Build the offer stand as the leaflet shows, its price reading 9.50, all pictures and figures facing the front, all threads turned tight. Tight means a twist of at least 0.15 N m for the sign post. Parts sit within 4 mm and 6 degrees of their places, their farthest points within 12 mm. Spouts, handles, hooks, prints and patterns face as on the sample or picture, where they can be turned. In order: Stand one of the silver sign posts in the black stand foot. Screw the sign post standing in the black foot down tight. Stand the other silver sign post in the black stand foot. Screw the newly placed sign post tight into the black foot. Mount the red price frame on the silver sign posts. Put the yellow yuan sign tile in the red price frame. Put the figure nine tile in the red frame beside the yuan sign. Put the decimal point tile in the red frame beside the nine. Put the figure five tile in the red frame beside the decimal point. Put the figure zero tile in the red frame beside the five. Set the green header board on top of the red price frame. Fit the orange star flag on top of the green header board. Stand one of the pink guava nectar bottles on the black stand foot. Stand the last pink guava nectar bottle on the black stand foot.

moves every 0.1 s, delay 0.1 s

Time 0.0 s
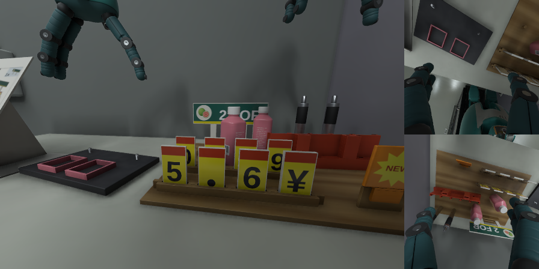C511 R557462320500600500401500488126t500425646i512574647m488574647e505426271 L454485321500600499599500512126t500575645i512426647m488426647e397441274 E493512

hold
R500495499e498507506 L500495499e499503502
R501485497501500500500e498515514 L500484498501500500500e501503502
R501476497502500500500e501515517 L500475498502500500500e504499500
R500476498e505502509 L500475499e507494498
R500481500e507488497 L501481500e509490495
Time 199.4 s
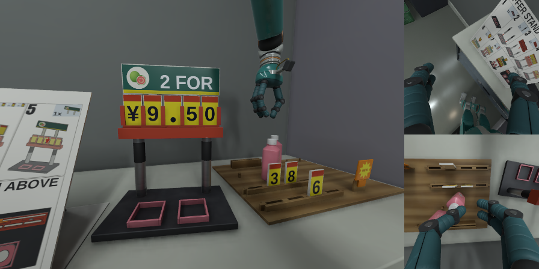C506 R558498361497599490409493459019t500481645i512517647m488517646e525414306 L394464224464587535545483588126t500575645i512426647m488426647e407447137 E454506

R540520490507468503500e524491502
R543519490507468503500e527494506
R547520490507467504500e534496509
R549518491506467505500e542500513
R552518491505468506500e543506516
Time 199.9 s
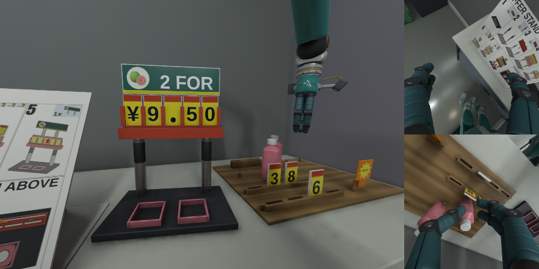C506 R582509356491600500450496414019t500481645i512517647m488517646e543411310 L394464224464587535545483588126t500575645i512426647m488426647e407447137 E454506

R553517493504468506500e541514521
R556516494504467506500e544521523
R559513496503468507500e550524520
R559513496502471506500e549529518
R551509498502477505500e543527512
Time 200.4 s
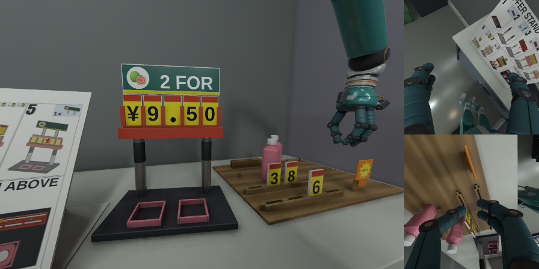C506 R609516352479598498501498400019t500481645i512517647m488517646e564420319 L394464224464587535545483588126t500575645i512426647m488426647e407448137 E454506

R542506499501483504500e536524507
R529503500500489502500e526516502
R518502500500494501500
R508501501500497500500
hold
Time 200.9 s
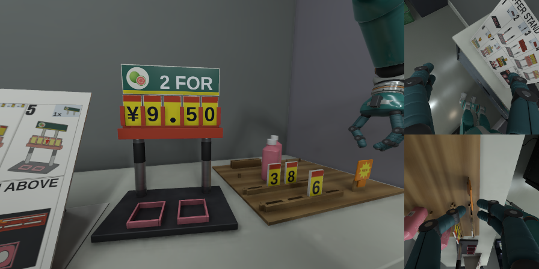C506 R627519352475597493525500403019t500481645i512517647m488517646e582431323 L394464224464587535545483588126t500575645i512426647m488426647e407448137 E454506

hold
hold
R498510500
R495520499
R493528499500499500500
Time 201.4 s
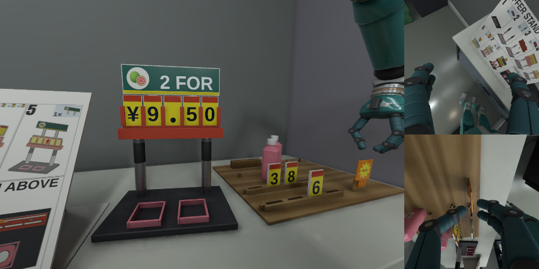C506 R626523352475597493525500403019t500481645i512517647m488517646e583432323 L394464224464587535545483588126t500575645i512426647m488426647e407448137 E454506

R492530499
R494525499500499500500
R496517499
R497509500
R499503500
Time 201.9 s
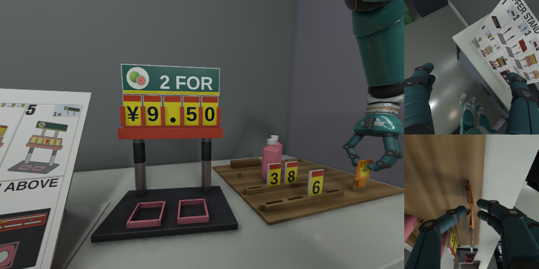C506 R623535352475597493527500404019t500481645i512517647m488517646e585435324 L394464224464587535545483588126t500575645i512426647m488426647e407448137 E454506

hold
hold
Rt500505500i500495500m500496500
hold
Ri500495500m500496500
Rt500505500i500495500m500495500
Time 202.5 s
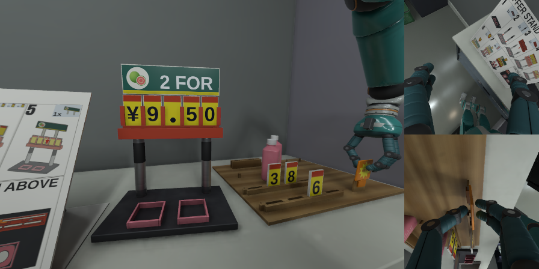C506 R623535352475597493527500404012t500485645i512514647m488515646e585436324 L394464224464587535545483588126t500575645i512426647m488426647e407448137 E454506

Rt500505500i500495500
Ri500495500m500495500
Rt500505500i500494500m500495500
Rt500500501i500499500m500495500
Rt500499500m500495500
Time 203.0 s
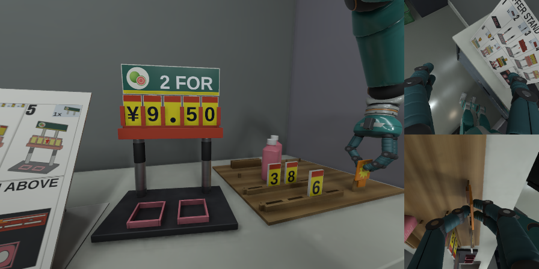C506 R623535352475597493527500404002t500490646i512509647m488509647e585436324 L394464224464587535545483588126t500575645i512426647m488426647e407448137 E454506

Rt500513494i500489495m500491496
Rt500526485i500479490m500483491
Rt500535476i500473484m500476485
Rt500533477
Ri500473485m500475486
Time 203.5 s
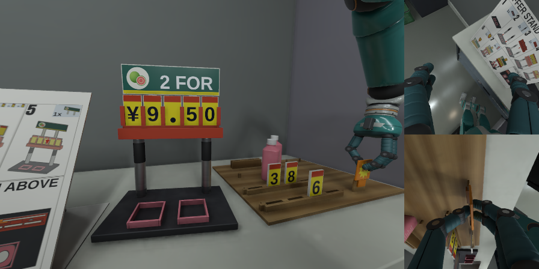C506 R623535352475597493527500404000t500492645i512507646m488507646e585436324 L394464224464587535545483588126t500575645i512426647m488426647e407448137 E454506

Rt500532478
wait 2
R500490500
R499480500
R493471502
R484464504501501500500
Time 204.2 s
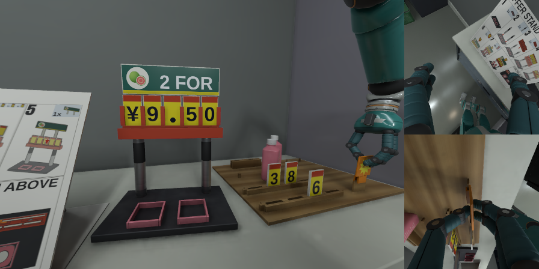C506 R622529352475597493527500404000t500492645i512507646m488507646e581432324 L394464224464587535545483588126t500575645i512426647m488426647e407448137 E454506

R471458506500503500500
R459455508500504501500
R453455510500505501500
R449457510500506500500
R447459510499507500500
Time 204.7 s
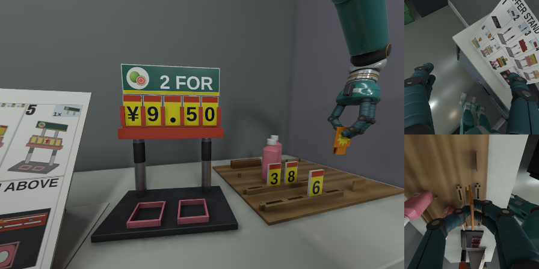C506 R603506356475597496520501402000t500492645i512507646m488507646e559418318 L394464224464587535545483588126t500575645i512426647m488426647e407447137 E454506

R446461510499507501500
R445463509500507501500
R445465508500507501500
R444466507500507501500
R443467507500507501500
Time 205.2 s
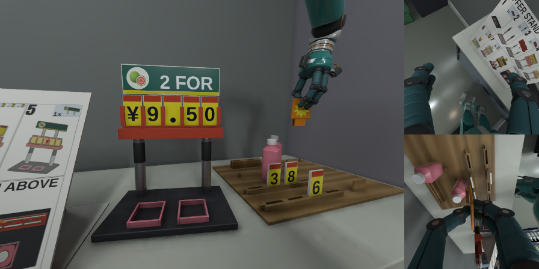C506 R573485361475597499507501400000t500492645i512507646m488507646e535412308 L394464224464587535545483588126t500575645i512426647m488426647e407447137 E454506

R442466507500507501500e467497479
R443465507499507501500e472498479
R445463508500507501500
R446461509500507501500
R449460509500506501500
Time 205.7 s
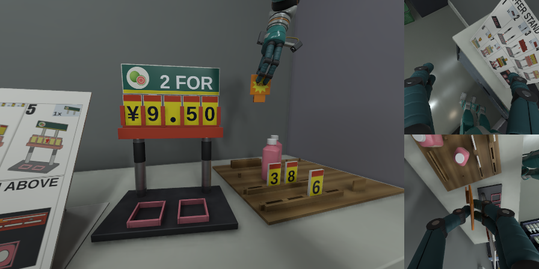C506 R545467365475597502494501400000t500492645i512507646m488507646e522411300 L394464224464587535545483588126t500575645i512426647m488426647e407447137 E454506

R452460509500505501500
R460465508500504501500
R468472507
R479481505500502501500
R487487504
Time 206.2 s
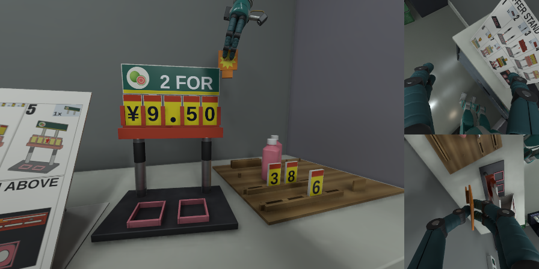C506 R520446369475597504486501401000t500492645i512507646m488507646e517413299 L394464224464587535545483588126t500575645i512426647m488426647e407447137 E454506

R494494502
Rt500531479m500475485
hold
hold
B500500501
B496503510
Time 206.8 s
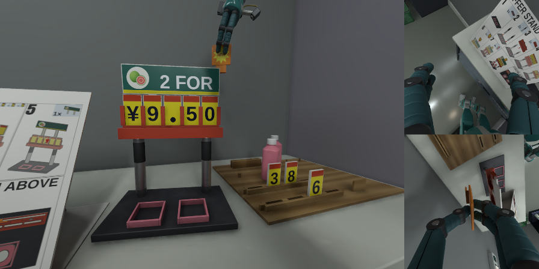C506 R518444370474596505484501401000t500492645i512507646m488507646e517413299 L394464224464587535545483588126t500575645i512426647m488426647e407447137 E454506

B489507527
B482511544
B477514556
B476516560
B477515558
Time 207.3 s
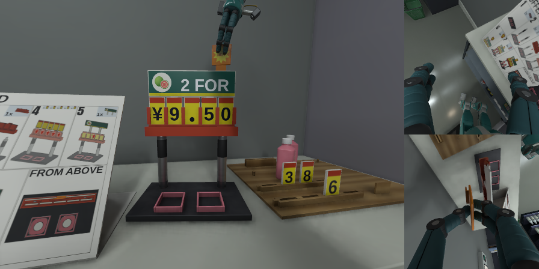C506 R518444370474596505485501401000t500492645i512507646m488507646e516413298 L394464224464586535545483588126t500575645i512426647m488426647e409447133 E454506

R500501502 B481512548
B487508532
B495503513
hold
hold
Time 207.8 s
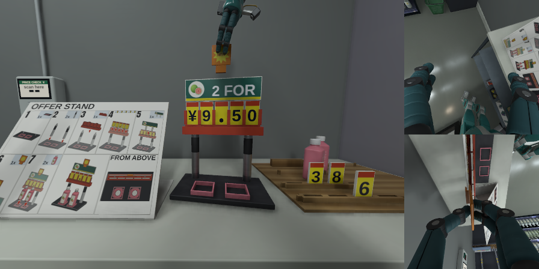C505 R518444370474596505484501401000t500492645i512507646m488507646e517413300 L394464224464586535545483588126t500575645i512426647m488426647e407448137 E454506

hold
hold
R500498498500500500500
R500500500
hold
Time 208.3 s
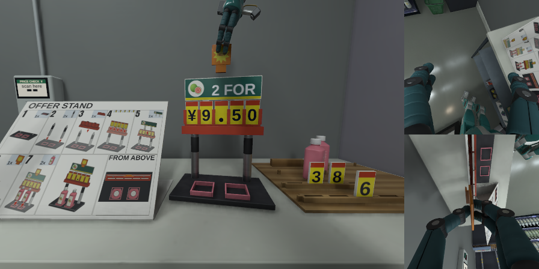C506 R518444370474596505484501401000t500492645i512507646m488507646e518413299 L394464224464586535545483588126t500575645i512426647m488426647e407447137 E454506

hold
hold
R500500499
R501502500499500500500
R501504501497499500500
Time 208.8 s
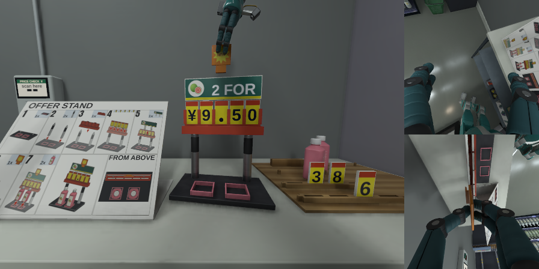C506 R518444370474597504484500401000t500492645i512507646m488507646e518413299 L394464224464587535545483588126t500575645i512426647m488426647e407447137 E454506

R501506501496499500500
R501506500496500500500
R501505500
R501505500499499500500
R500506500499499500500
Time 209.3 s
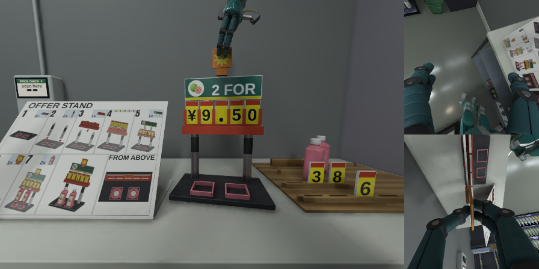C506 R518447370474597499485495401000t500492645i512507646m488507646e518414302 L394464224464587535545483588126t500575645i512426647m488426647e407447137 E454506

R500506500
R500505500
R500505500
R500506500
R500506500
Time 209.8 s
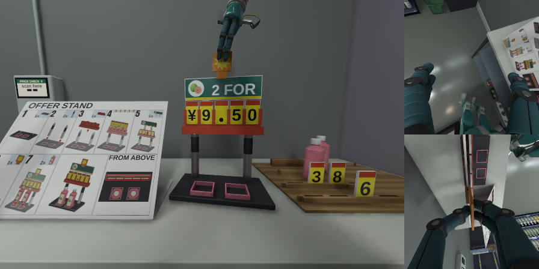C506 R518450370474597498486494401000t500492645i512507646m488507646e517415302 L394464224464587535545483588126t500575645i512426647m488426647e407447137 E454506

R500506500
R500506500
R500506500
R500506500
R500506500
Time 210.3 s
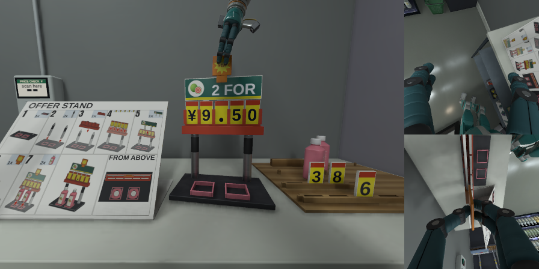C506 R518453370474597498486494401000t500492645i512507646m488507646e516416302 L394464224464587535545483588126t500575645i512426647m488426647e407447137 E454506

R500507501m500474484
hold
hold
R501498501
R500490501
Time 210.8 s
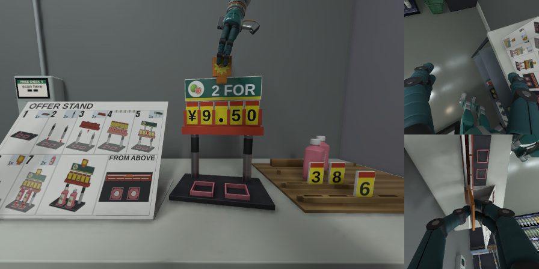C506 R518453370474597498486494401000t500493644i512507646m488507646e516416302 L394465224464587535545483588126t500575645i512426647m488426647e407448137 E454506

R500485501
R501484499
R501491499
R500497500
hold
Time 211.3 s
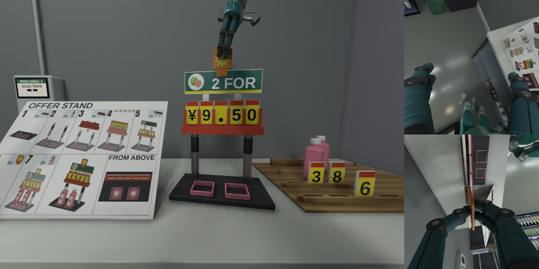C506 R519447370474597498486494401000t500493644i512507647m488507646e518415303 L394464224464586535545483588126t500575645i512426647m488426647e407447137 E454506

hold
hold
R500493500499501500500
R500486501498501500500
R500486502e513497507
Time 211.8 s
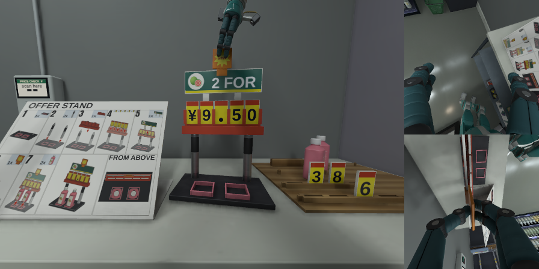C506 R518445370474597497485493401000t500493644i512507647m488507646e520415304 L394464224464587535545483588126t500575645i512426647m488426647e407447137 E454506

R500489502499501501500e513496505
R500493501e508497502
R500498500499500500500e504500501
Rt500530481
hold
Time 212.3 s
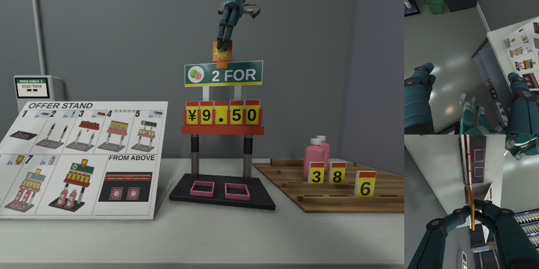C506 R519441370474596496484491402000t500493644i512507647m488507646e524413305 L394464224464586535545483588126t500575645i512426647m488426647e407447137 E454506

hold
L501498501503497497500
L502497504506493492500
L504494506510488488500
L505492508514485485500
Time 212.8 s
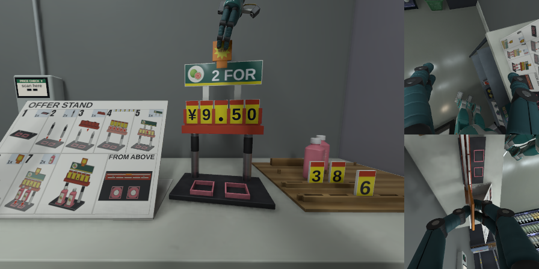C506 R519441371474596495484491402000t500492645i512507647m488507646e524413305 L395462225468587538536474589126t500575645i512426647m488426647e407447137 E454506

L506490508516483482500
L506490508516483482500
L506490509516482482500
L506490509516483482500
L506491508514485484500
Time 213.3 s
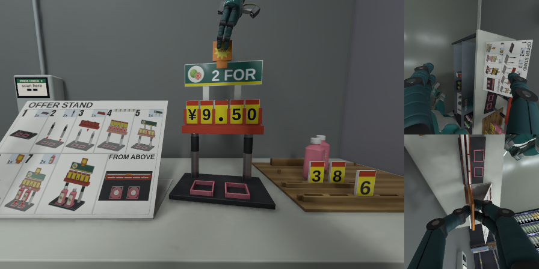C506 R519441371474596495484491402000t500492645i512507647m488507646e524413305 L398457229481583553498446584126t500575645i512426647m488426647e409448134 E454506

L505493506512487486500
L504495505509490490500
L502497503506494494500
L501498501503498497500
L500500500
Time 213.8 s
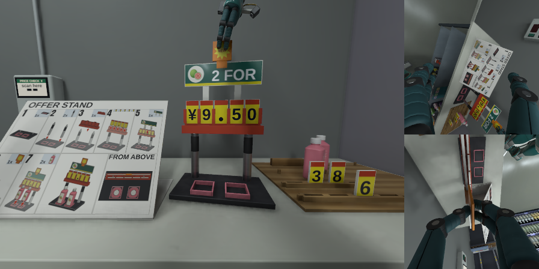C506 R519441371474596495484491402000t500492645i512507647m488507646e524413305 L401454233486575565467435568126t500575645i512426647m488426647e411448131 E454506

hold
hold
hold
R500502500
R500504500
R500505500
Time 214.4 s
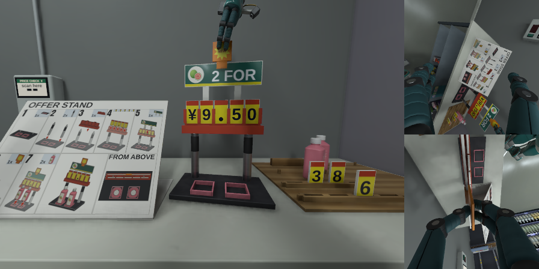C506 R518442371474596495484491402000t500492645i512507647m488507646e524413305 L401454233487575565467435568126t500575645i512426647m488426647e412448130 E454506

R500505500
R500505500
R500506500
R500506500
R500505500
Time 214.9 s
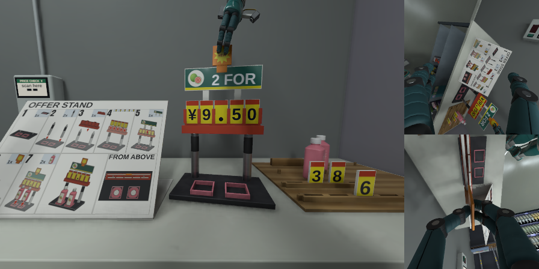C506 R519445371474596495484491402000t500492645i512507647m488507646e522414304 L401454233487575565467435568126t500575645i512426647m488426647e412448130 E454506

R500505500
R500505500
R500505500
R500505500
R500505500
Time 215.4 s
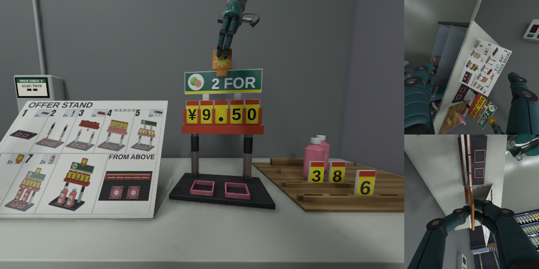C506 R519448371474596495484491402000t500492645i512507647m488507646e521414304 L401454233487575565467435568126t500575645i512426647m488426647e412448130 E454506

R500506500
R500506500
R500505499
R500505499
R500505500
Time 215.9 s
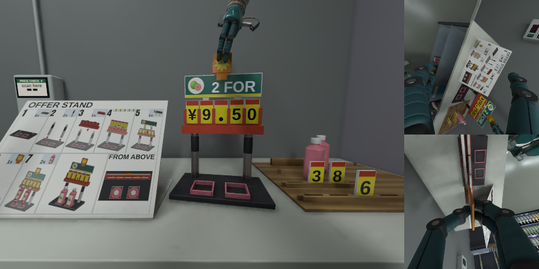C506 R519451370474596495484491402000t500492645i512507647m488507646e519415303 L401454233487575565467435568126t500575645i512426647m488426647e412448130 E454506

R500505501
R500505500
R500505500
R500500500
hold
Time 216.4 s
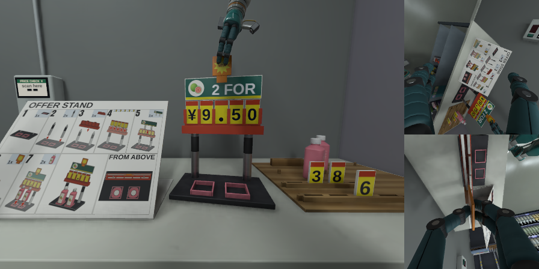C506 R518452370474596495485491402000t500492645i512507647m488507646e518415303 L401454233487575565467435568126t500575645i512426647m488426647e412448130 E454506

hold
hold
hold
Ri500472484m500473483
Rt500522488i500480490m500480489
R501499501t500507497i500494497m500494497
